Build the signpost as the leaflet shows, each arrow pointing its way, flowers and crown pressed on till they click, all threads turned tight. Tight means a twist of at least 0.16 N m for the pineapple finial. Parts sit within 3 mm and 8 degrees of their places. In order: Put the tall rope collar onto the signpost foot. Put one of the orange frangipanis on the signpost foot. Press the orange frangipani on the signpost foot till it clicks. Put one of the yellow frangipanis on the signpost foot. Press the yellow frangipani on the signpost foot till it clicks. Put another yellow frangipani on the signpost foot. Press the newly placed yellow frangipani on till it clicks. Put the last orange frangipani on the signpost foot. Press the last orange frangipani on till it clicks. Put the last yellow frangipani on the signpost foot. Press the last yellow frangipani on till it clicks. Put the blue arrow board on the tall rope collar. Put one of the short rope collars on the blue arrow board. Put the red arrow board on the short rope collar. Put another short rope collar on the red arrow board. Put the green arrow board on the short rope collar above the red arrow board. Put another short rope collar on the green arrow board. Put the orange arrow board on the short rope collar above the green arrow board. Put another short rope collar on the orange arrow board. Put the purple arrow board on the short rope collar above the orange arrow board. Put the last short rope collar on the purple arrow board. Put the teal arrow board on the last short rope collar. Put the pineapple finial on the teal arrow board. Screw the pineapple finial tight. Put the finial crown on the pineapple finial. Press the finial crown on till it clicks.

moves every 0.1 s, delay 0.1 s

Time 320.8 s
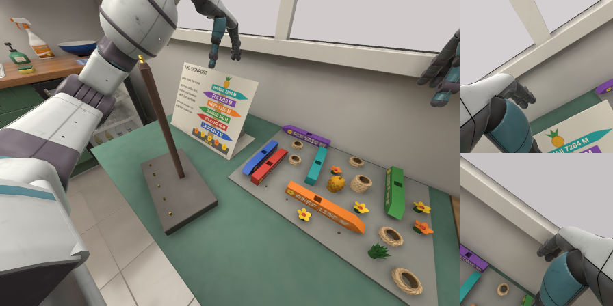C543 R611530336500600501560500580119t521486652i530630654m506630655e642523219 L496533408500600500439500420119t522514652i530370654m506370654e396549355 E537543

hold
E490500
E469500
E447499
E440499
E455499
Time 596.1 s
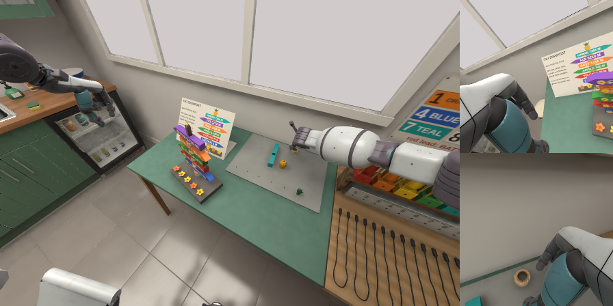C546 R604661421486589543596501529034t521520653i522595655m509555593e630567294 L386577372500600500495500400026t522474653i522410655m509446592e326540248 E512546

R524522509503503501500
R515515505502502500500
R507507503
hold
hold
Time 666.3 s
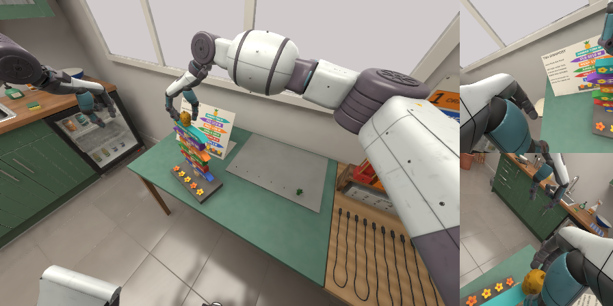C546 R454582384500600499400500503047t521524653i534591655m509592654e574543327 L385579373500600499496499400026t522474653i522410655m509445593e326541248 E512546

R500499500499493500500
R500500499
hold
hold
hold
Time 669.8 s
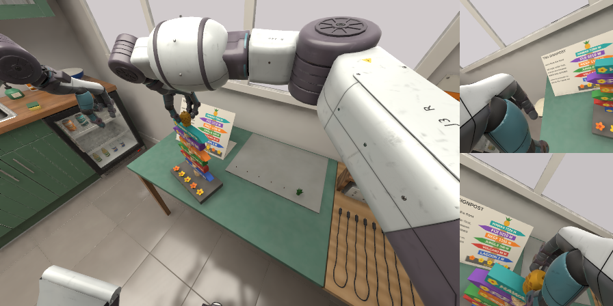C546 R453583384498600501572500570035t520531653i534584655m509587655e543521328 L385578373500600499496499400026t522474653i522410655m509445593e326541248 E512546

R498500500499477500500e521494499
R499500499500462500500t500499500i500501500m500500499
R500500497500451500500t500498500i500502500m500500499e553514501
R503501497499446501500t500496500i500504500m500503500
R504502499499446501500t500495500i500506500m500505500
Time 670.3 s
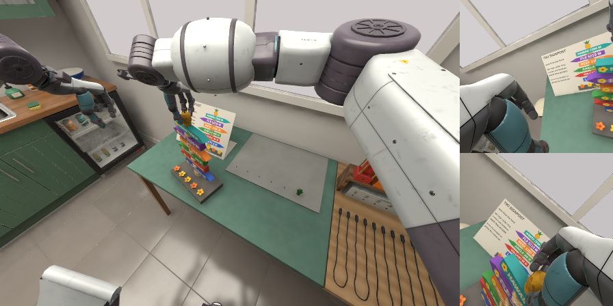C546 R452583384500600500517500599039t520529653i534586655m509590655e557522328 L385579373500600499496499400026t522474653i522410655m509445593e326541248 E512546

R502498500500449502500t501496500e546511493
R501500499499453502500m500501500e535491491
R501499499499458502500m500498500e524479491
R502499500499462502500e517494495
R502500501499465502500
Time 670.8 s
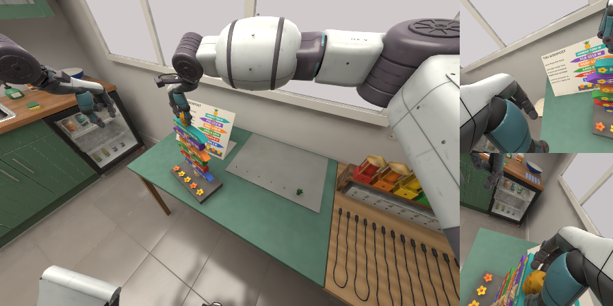C546 R453582383501600500429501571047t521525653i534592655m509592655e579521324 L385578373500600500496500400026t522474653i522410655m509445593e326541248 E512546

R503501502499466501500
R502501502499466501500e498528504
R501501501498465501500e490524504
R500500500498464500500
R500499500499462500500
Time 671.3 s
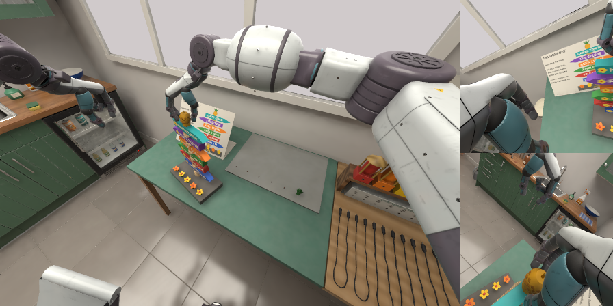C546 R454582384500600499402501520047t521525653i534592655m509592655e579533325 L385578373500600500496499400026t522474653i522410655m509445593e326541248 E512546

R500501500499459500500
R500501501499461500500e460512508
R500501501498467500500e462495506
R500499500499477499500e471488503
R500498499499489499500
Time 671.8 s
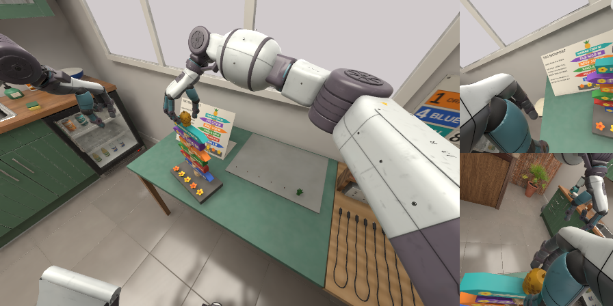C546 R455582384500600500412500452047t521524653i534592655m509592655e560540329 L385579372500600499496499400026t522474653i522410655m509445593e326541248 E512546

hold
hold
hold
hold
R499500500500501500500t500502500i500497500m501497500
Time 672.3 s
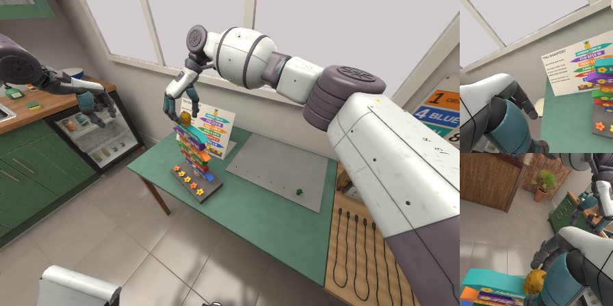C546 R455582384501600499413500450047t521524653i534592655m509592655e558540329 L385579373500600499496499400026t522474653i522410655m509445593e326541248 E512546

R499500500500502500500t500505500i500494500m501494500
R500500500500503500500t500505500i500494500
R501500500500503500500t500505500i500494500m500494500
R501500500501503500500t500504500i500494500m500499500
R501500500500505500500t500500499i500498500m500498499
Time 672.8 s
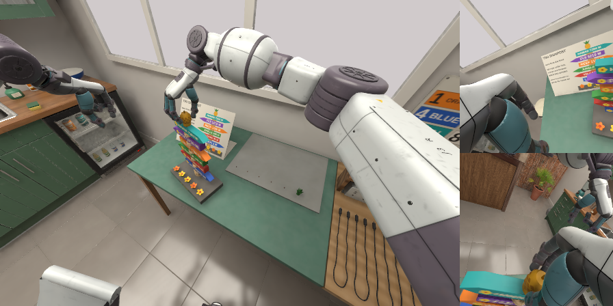C546 R454582384501600499411500455036t521529653i534585655m510587656e560540329 L385579373500600499496499400026t522474653i522410655m509445593e326541248 E512546

R501500500500513500500t501505499i500497499m499496498e516495498
R500501500500522500500t501510498i499495498m499493497
R500500500501531500500t502513498i499494498m499492498
R500500500501538501500e537478493
R500500500501539501500i499493498
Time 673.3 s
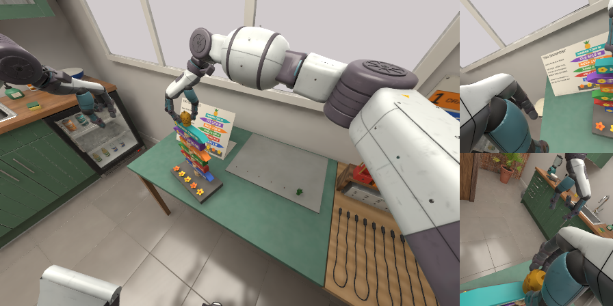C546 R454583384502600499400502499034t522531653i534584655m509586655e573533327 L385579373500600499496499400026t522474653i522410655m509445593e326541248 E512546

R500500499500536501500t500512497
R499500500500535501500e514460490
R499500500501534501500i499493499
R500499499501532501500
R500499500501531501500e490458491
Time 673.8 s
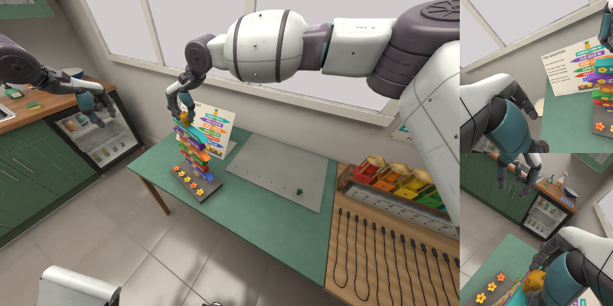C546 R454583383500600498417501555034t521530653i534583655m509586655e579516323 L385578373500600499496499400026t522474653i522410655m509445593e326541248 E512546

R499500500501533500500e487474495
R498500500501535499500e489502503
R498500500501536499500e488523510
R498500500500541500500e479527512
R498499501500547499500
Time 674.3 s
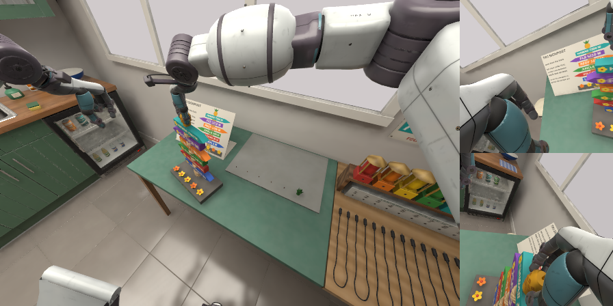C546 R453583384498600499467501594034t521530653i534583655m509586655e573511323 L385579372500600499496499400026t522474653i522410655m509445593e326541248 E512546

R497499501501549498500e455513509
R496499500501549498500e453531512
R497499500500543499500e455526509
R498499500500533498500
R498499499500522498500e470493498
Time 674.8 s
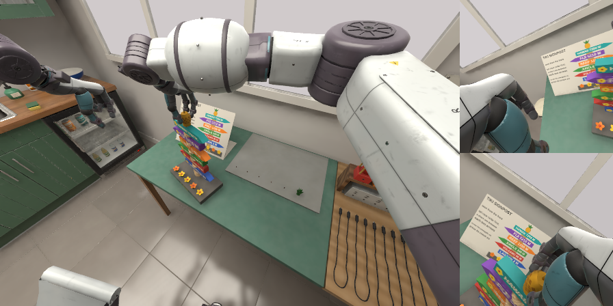C546 R453583384497600500554501584034t519530653i534582655m508586655e550523328 L385578372500600499496499400026t522474653i522410655m509445593e326541248 E512546

R498499499500510498500t504513498
hold
hold
hold
R498500500500501500500t502506499i499497499m500496499
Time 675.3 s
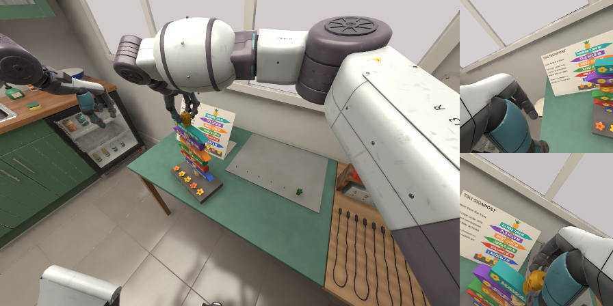C546 R453583385499600501562500579034t520531653i534583655m508587655e546521328 L385579373500600499496499400026t522474653i522410655m509445593e326541248 E512546

Rt499500500i500499500m500501500
R498500499499491500500i500501500
R499500499499477500500t500499500i500501500m500501500
R500500498499463500500i500501500e538497499
R502500498500453500500t500498500i500502500m500500499
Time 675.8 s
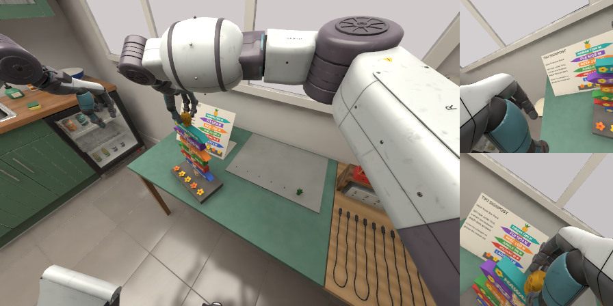C546 R452583384499600500535501594037t520530653i534584655m508589656e555520327 L385579373500600499496499400026t522474653i522410655m509445593e326541248 E512546

R503500498500450501500t500495500i500505500m500504499e553508496
R502500498499450501500t501494500i500507500
R502500499499453501500t501496500m501502500e540505493
R502501500499457502500t501499500e530485491
R501499500499460502500e519475490
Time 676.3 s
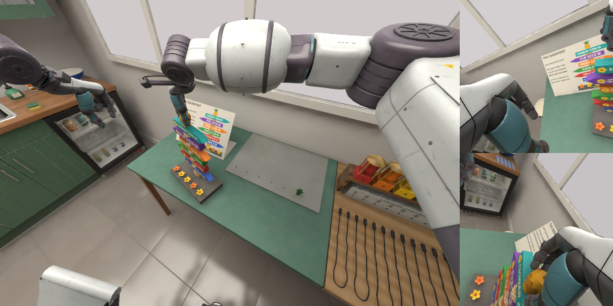C546 R453583383501600500449501586047t521524653i534591655m509592655e576520324 L385578373500600500496500400026t522474653i522410655m509445593e326541248 E512546

R501499500499464502500e513493495
R502498501499467502500
R503501501498467501500
R502501502498467501500
R501500502499466501500
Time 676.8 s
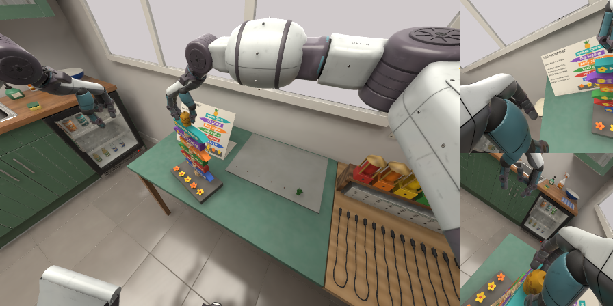C546 R454583383501600499407501537047t521524653i534592655m509592655e580528325 L385579373500600500496500400026t522474653i522410655m509445593e326541248 E512546

R500500501499465501500e483531507
R500500500499463500500
R500500500499460500500
R500501500498462500500e459514508
R500500501498467499500e461496506
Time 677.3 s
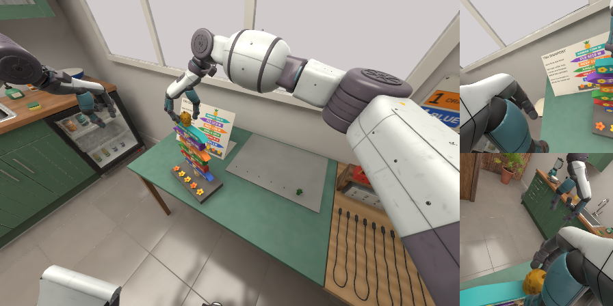C546 R455583384500600500405500469047t521525653i534592655m509592655e566541329 L385579373500600499496499400026t522474653i522410655m509445593e326541248 E512546

R500499501499478499500e471488503
R499499500499490499500
R500498499
hold
R501500500500500500500
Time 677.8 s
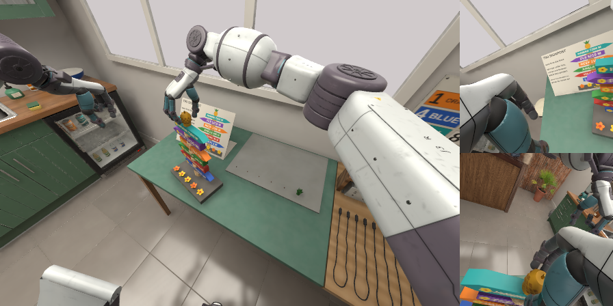C546 R455583384501600499413500450047t521525653i534592655m509592655e558539330 L385579373500600499496499400026t522474653i522410655m509445593e326541249 E512546

R500500500t501503501i500495500m500496500
R499501500500501500500t501505501i500494500m500494500
R499500500500502500500t500505500i500494500m500494500
R500499500500503500500t500506500i500494500m500499500
R501499500500504500500t500506499i500494499
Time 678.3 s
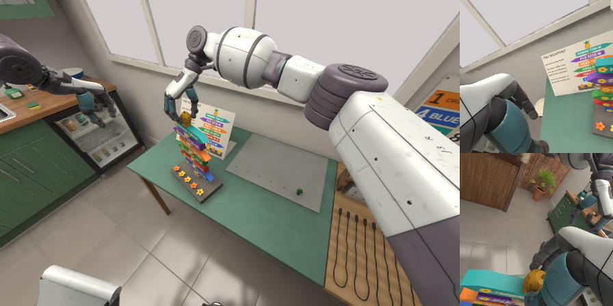C546 R455583384501600499412500452038t521529654i534586655m509587655e559539329 L385579373500600499496499400026t522474653i522410655m509445593e326541248 E512546

R501500500500504500500t500503499i499498499m500497499
R501500500500509500500t501507498i499497499m500494498
R500500500500518500500t502509498i499495499m500492498e522493498
R500500500501528500500
R500500499501535500500t501510498i499494499
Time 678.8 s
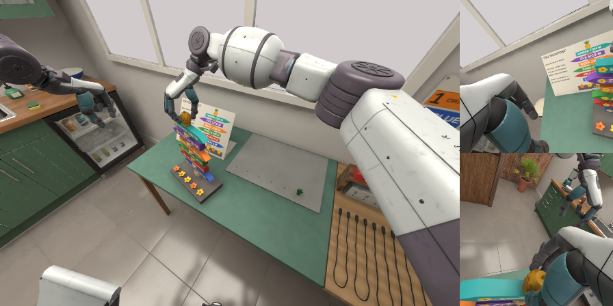C546 R454583384501600499404501472035t522530653i534584655m509586655e565537328 L385579372500600499496499400026t522474653i522410655m509445593e326541248 E512546

R500500499501539501500t501513497i499494498m499493498e533472491
R500500499500538501500
R500500499500534501500e516460490
R499500500501532501500
R499499500501532500500
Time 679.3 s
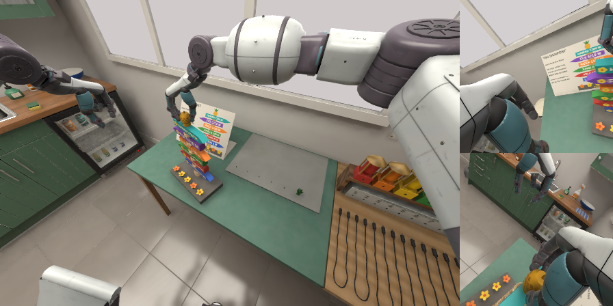C546 R454583383501600498408501539034t521531653i534584654m509586655e578522324 L385579373500600499496499400026t522474653i522410655m509445593e326541248 E512546

R499499500501532500500
R499499500501531500500
R499499499501532500500e488482497
R498500500501535500500e490508505
R498499500501538500500e487525511
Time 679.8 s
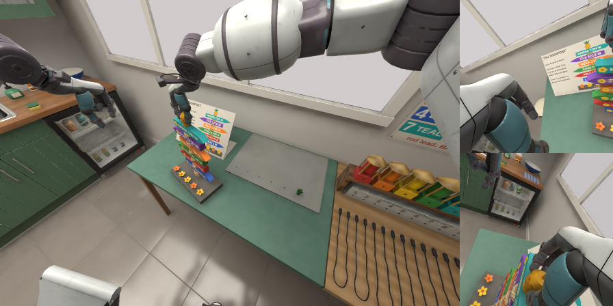C546 R454583383499600498446501584034t520531653i534584654m509586655e574503320 L385579373500600499496499400026t522474653i522410655m509445593e326541248 E512546

R498499500501542499500e475521511
R497499501501547499500e461510509
R496499501501550498500e455523511
R497499501501550498500e451529511
R498499501500547498500
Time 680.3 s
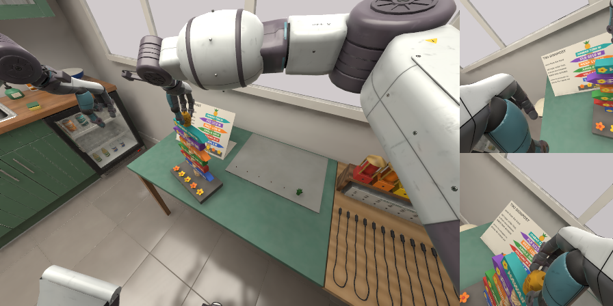C546 R453583384497600500529501596034t520531653i534583654m508586655e560514326 L385579373500600499496499400026t522474653i522410655m509445593e326541249 E512546

R498499500500538498500
R497499500500525498500
R498499500500512498500
hold
hold
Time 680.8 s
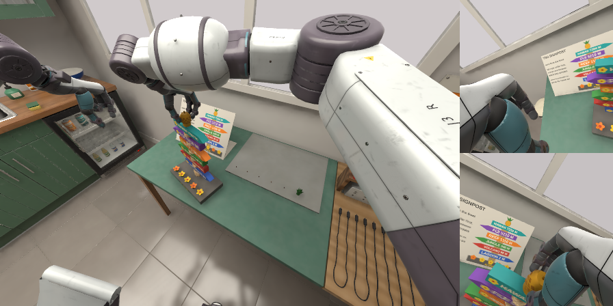C546 R453583384498600501571501570034t520531653i534583654m508587655e543521328 L385579373500600499496499400026t522474653i522410655m509445593e326541248 E512546

R498499500500501500500t503510498i499496499
Rt501504499i500498500m500497499
R498499499499491500500t500499500i500501500m500501500
R498499499499479500500e519493499
R499500499500465500500t500499500i500501500
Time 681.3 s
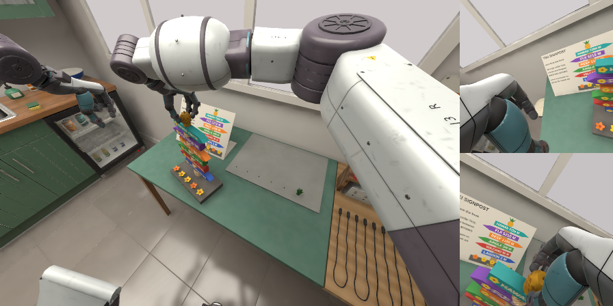C546 R453583384499600500565501576036t520530653i534584654m508589655e544520328 L385579373500600499496499400026t522474653i522410655m509445593e326541248 E512546

R500500498500454500500t500499500i500501500m500500499e550515502
R502501498499450500500t500497500i500503500m500502500
R503502499499450501500t500495500i500505500m500504499
R502498499499452502500t501496500i500505500e547514494
R502501499499454502500m501501499
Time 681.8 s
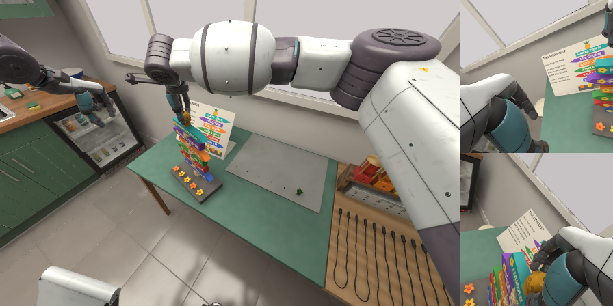C546 R452582383500600499485501599043t520527653i534588654m508592655e566525327 L385578372500600500496500400026t522474653i522410655m509445593e326541248 E512546

R501500499499457502500i500502500m501499500
R502501500499460502500e522520496
R502501501499462501500
R503501502499463501500
R502502500498464501500
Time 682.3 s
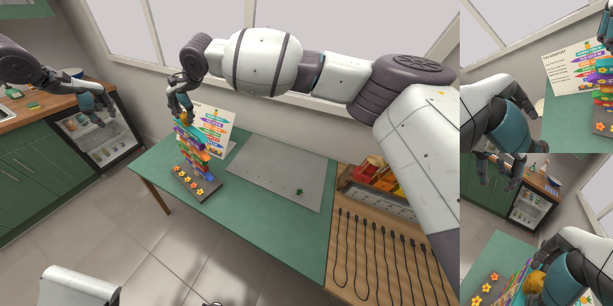C546 R453583384501600500420501560046t521525653i534591654m509592654e580534325 L385579373500600500496500400026t522474653i522410655m509445593e326541248 E512546

R501501501499465501500e492521503
R500500501499469501500e487512504
R501500500499476501500
R500500499499487500500
hold
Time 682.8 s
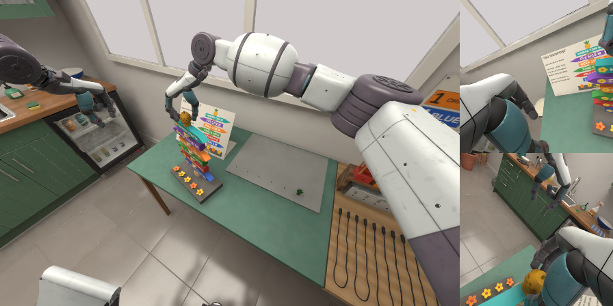C546 R454583383500600500400500510046t521525653i534591654m509592654e577543326 L385579372500600499496499400026t522474653i522410655m509445593e326541248 E512546

hold
hold
hold
R500500501499501500500m500499500
R500500501500502500500t501503500i500497500m500496500
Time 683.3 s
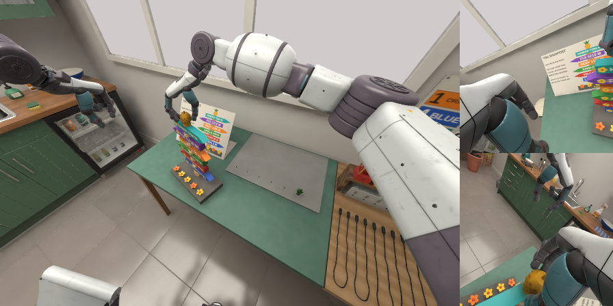C546 R454583383500600499400501509046t521525653i534591654m509592654e575544327 L385578372500600499496499400026t522474653i522410655m509445593e326541248 E512546

R500500500500502500500t501504500i500496500m500495500
R500500500500503500500m500495500
R500500500500504500500t500503500i500496500m500495500
R500500500500505500500t500498501i500496501m499500500
R500500499500514500500m500501500
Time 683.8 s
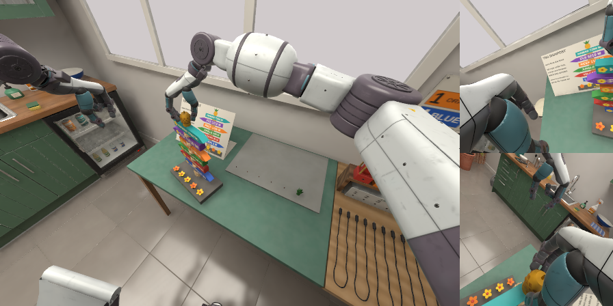C546 R454583383500600498401501516038t521528653i534585655m509587655e576543326 L385578372500600499496499400026t522474653i522410655m509445593e326541248 E512546

R500500499500523500500i500495500e514481496
R500499499501530500500t501503499i500498499m500498499
R499500500501534500500t501509499i499496499m500495499
R499500500501535500500t501513497i499494498m500493498e502482498
R499500500501536500500t501512497m500493498
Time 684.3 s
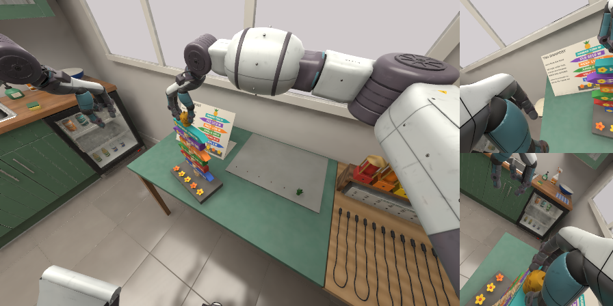C546 R453583383500600498420501560035t521530653i534583655m509587654e581533325 L385578373500600500496500400026t522474653i522410655m509445593e326541248 E512546

R498500501501537500500t501511498
R498499501501539500500
R499499500501543500500e471479503
R498499500501546499500
R497499501501549498500e452484505
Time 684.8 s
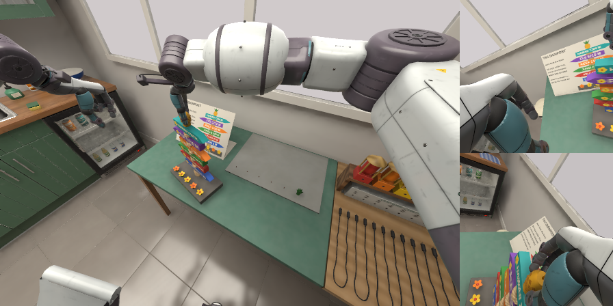C546 R453583384498600499483501598034t522531653i534583654m509587654e573525326 L385579373500600499496499400026t522474653i522410655m509445593e326541248 E512546

R498499501501552498500
R498499501501547498500e448495503
R498499500501536498500
R498499500500521498500
R499499499500508499500
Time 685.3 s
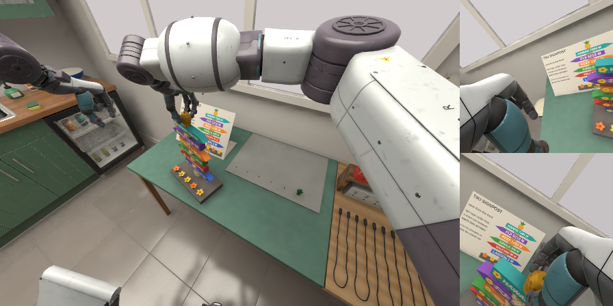C546 R453583384498600500559501581033t520531653i534582654m509587655e550521328 L385579372500600499496499400026t522474653i522410655m509445593e326541248 E512546

R499499499
hold
Rt502509498
R499499499500501499500t501504499i499498500m500497499
R499499499500502500500t500499500i500501500m500501500
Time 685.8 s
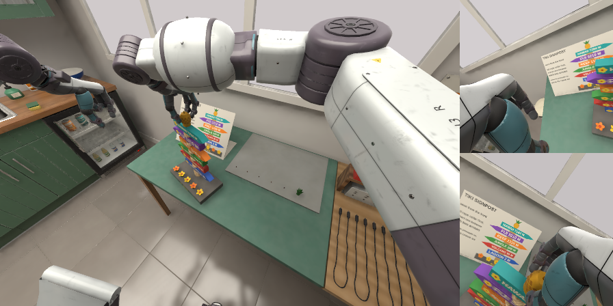C546 R452583384499600500562500579034t521531653i534582654m509588655e546521328 L385578372500600499496499400026t522474653i522410655m509445593e326541248 E512546

R499499499500495500500
R500500499500483500500t500499500e517495499
R501500499500469500500t500499500i500501500m500500499
R502500498499457500500t500497500i500502500m500501500
R502500498499458501500t500494500i500506500m500505500e545505497
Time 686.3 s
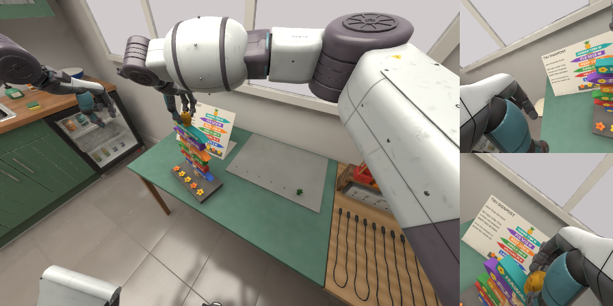C546 R452583384500600500524500597038t521529653i534584654m509590654e558521328 L385579373500600499496500400026t522474653i522410655m509445593e326541248 E512546

R502500499500468502500t500495500i500506500
R501500500500481501500i500505500m500502500
R500501500500492501500m500499499
Rm500498499
Rm500498500
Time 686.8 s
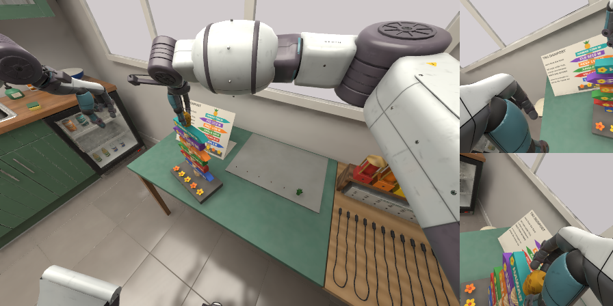C546 R453583384499600500491500600047t521525653i534591654m509593654e568522327 L385579373500600499496499400026t522474653i522410655m509445593e326541248 E512546

hold
Rt501500500
hold
R501500500
hold
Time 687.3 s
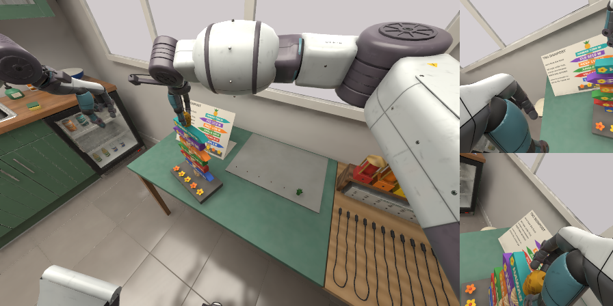C546 R453583384499600500492500600047t521524653i534591654m509592655e568523326 L385579373500600499496499400026t522474653i522410655m509445593e326541248 E512546

hold
R500499500499501500500m500499500
R500500500499502500500t500504500i499496500m500496500
R500500500500502500500m500495500
R500500500501502500500t500504500i500496500m500495500
R500500500500503500500t500503500i500496500m500499500
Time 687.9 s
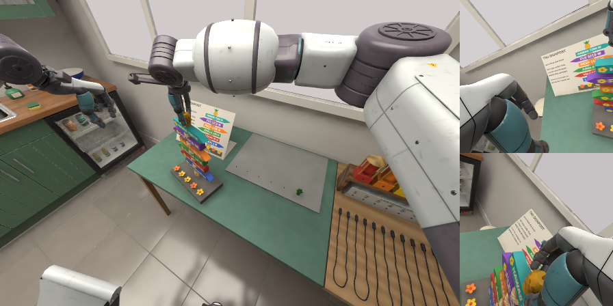C546 R453583384498600499494501600040t522527653i533587654m509588655e568523327 L385579373500600499496499400026t522474653i522410655m509445593e326541248 E512546

R500500499500503500500t500503500i500496500m500501499
R500500499500502500500t500503500i500496500
R500500500500502500500t500504500i500501500
R500500500500502500500t500502500i500499500m500498500
R500500500500503499500t501509498i499495499m500495499
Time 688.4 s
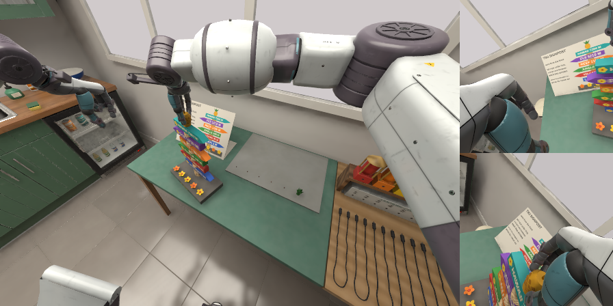C546 R453583384498600499498501600037t522530653i534585655m509589654e567523327 L385579373500600499496499400026t522474653i522410655m509445593e326541248 E512546

R500500500500509499500t501515496i499491498m499491498e490494501
R500500500500515500500t501511497i499493498m499494498
R499499500500517500500t501511497i499492498m499493498e484506503
R500499500500516500500t501512497e484515504
R500499500500510499500t501514497i499492498m500492498
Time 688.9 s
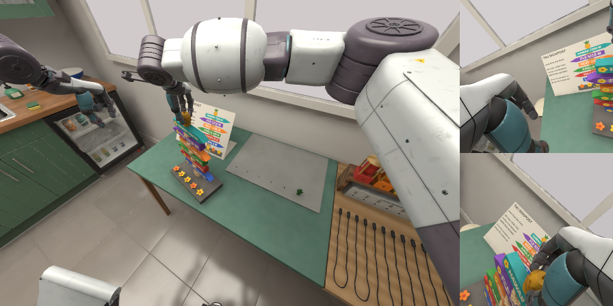C546 R453583383498600500518501598034t521531653i534584654m509588654e562522327 L385578372500600499496499400026t522474653i522410655m509445593e326541248 E512546

Rt502516497i499491498m500491498
Rt502514497i499492498m500492498
Rt501512498i499494499m500494499
Rm500493498
Rt501514497i499492499
Rt501512497i499494498m500494498
R499499499
hold
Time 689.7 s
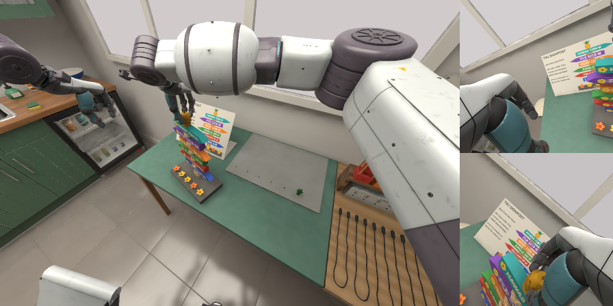C546 R453583384499600500526501596034t521532653i534584654m509588654e559525328 L385579373500600499496499400026t522474653i522410655m509445593e326541248 E512546

Rm500493498
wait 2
R500499499500506501500
R500499500500512500500i499493499
R499499500500513500500
R499499500500513500500t502514497i498492498m499492497
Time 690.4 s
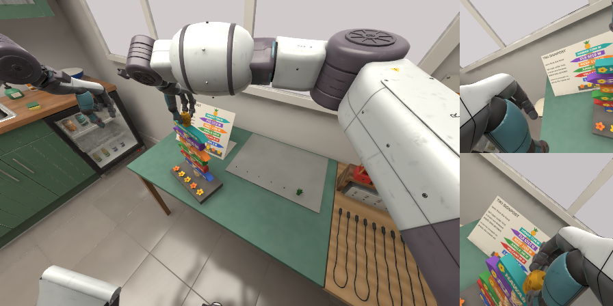C546 R453583384498600500539501592034t520532653i534583654m509588654e555525328 L385579373500600499496499400026t522474653i522410655m509445593e326541248 E512546

R500499499500509500500t504516496i498492498m499491497
Rt504517496m499490497
R500499499
Ri499491498
R500499499500501500500
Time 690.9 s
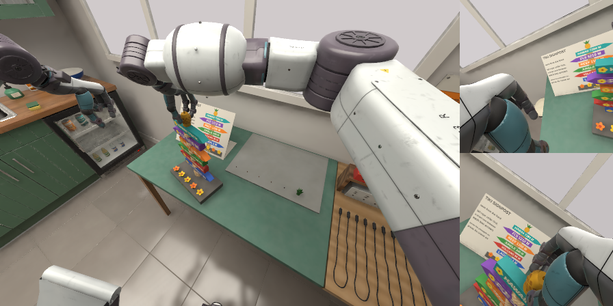C546 R452583384498600500546501589033t520532653i534583654m509588654e553525328 L385579373500600499496499400026t522474653i522410655m509445593e326541248 E512546

R500499499500506500500
R500499499500511500500
R500499499500514499500
R500499499500514499500
R500499499500509500500
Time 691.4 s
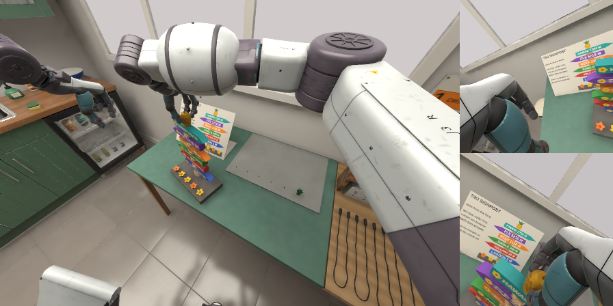C546 R453583384499600501559500581033t520532653i534583654m509588654e549526328 L385579373500600499496499400026t522474653i522410655m509445593e326541248 E512546

Rt506516497
hold
hold
R500499499500502500500t505512497i498494498m500492497
Rt501504499i499498499m500497499
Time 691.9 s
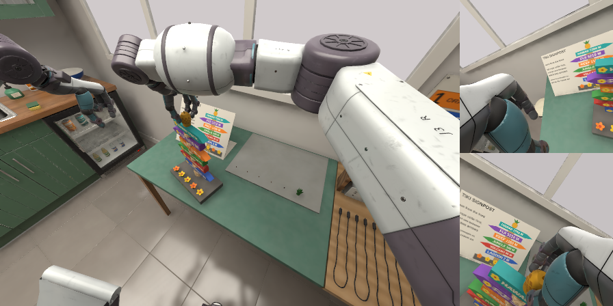C546 R453583384498600501563500578033t520532653i535583655m509588654e547527329 L385579373500600499496499400026t522474653i522410655m509445593e326541248 E512546

R500499499500493500500t499500500i500501500m500501500
R500499498500482500500t500499500e518495499
R501499498500469500500
R502500499499459500500t499499500i500501500m500501500e543499498
R502501499499455501500t499497500i500503500m500502500
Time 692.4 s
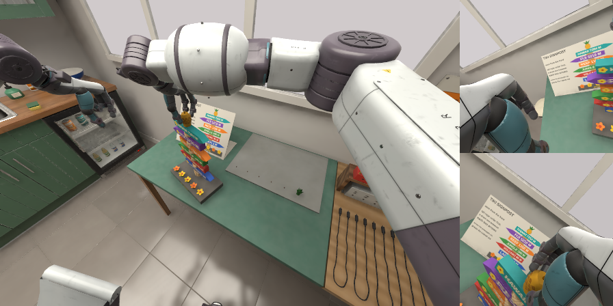C546 R453583384500600500526500597037t520531653i535585655m509590655e558525328 L385579373500600499496499400026t522474653i522410655m509445593e326541248 E512546

R502500499499454501500t500493500i500507500m500505500e547509495
R502499499500454501500t501494500i499506500m500504500
R502500499500456502500m500501500
R502502500499464502500t501499500e527516496
R502500502499474502500m501497500
